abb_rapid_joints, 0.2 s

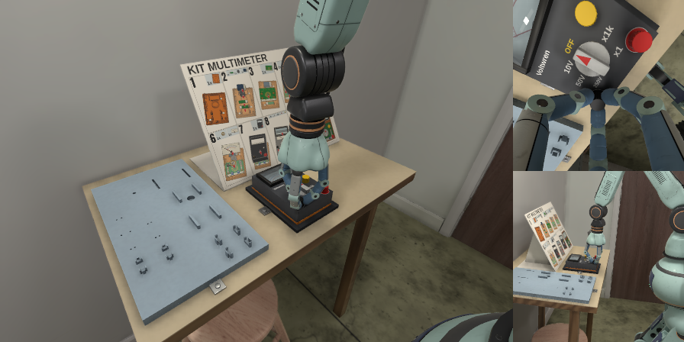R joints 4 27 127 2 19 167, 367 -28 46, 0 0 -100, -99 -13 0, 11, tips 0 -14 145, 11 6 146, -12 7 146. Torso joints 290. Camera 33 255 399, 73 -40 -55, -49 -87 -1
MoveAbsJ [4.2,27.0,126.9,1.5,19.4,167.1], vmax, fine, tool0;
g_MoveTo 11.3;
Set_thumb [0.0,-14.4,145.3];
Set_index [10.9,6.1,145.8];
Set_middle [-12.4,6.6,145.6];
Set_torso [290.0];

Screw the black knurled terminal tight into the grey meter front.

g_MoveTo 0.0;
Set_thumb [0.0,-15.4,145.3];
Set_index [10.9,5.1,145.8];
Set_middle [-12.4,5.6,145.6];
